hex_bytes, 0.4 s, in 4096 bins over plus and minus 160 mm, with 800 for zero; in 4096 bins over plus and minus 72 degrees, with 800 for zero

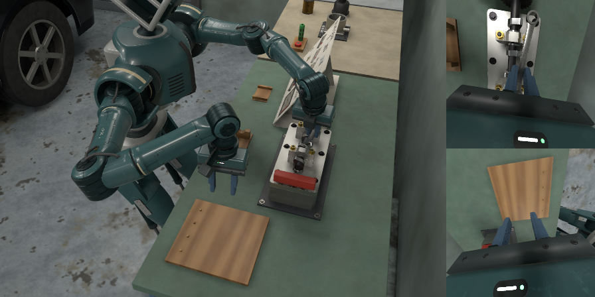R -1 769 726, 0 100 0, -98 0 22, 40. L 267 810 993, 16 95 27, 90 -2 -43, 13. Base. Camera 1823, 0 66 75, 100 0 0

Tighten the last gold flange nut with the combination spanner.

800800800800800800A257FCABF81868E7DFC43FFF800800800
